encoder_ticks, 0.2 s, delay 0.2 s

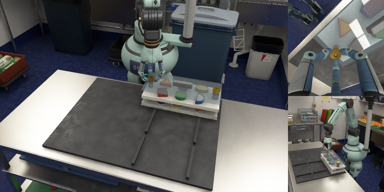R joints -19 15 119 -2 42 -1, 387 130 117, -1 0 -100, 93 36 -1, 23, tips 0 -20 147, 16 10 146, -17 9 146. Torso joints 314. Base. Camera 1255 361 711, -76 -23 -61, -29 96 0
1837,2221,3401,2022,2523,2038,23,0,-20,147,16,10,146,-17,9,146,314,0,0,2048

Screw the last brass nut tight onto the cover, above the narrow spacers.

1834,2223,3399,2020,2525,2649,8,0,-9,142,6,2,141,-5,0,139,314,0,0,2048
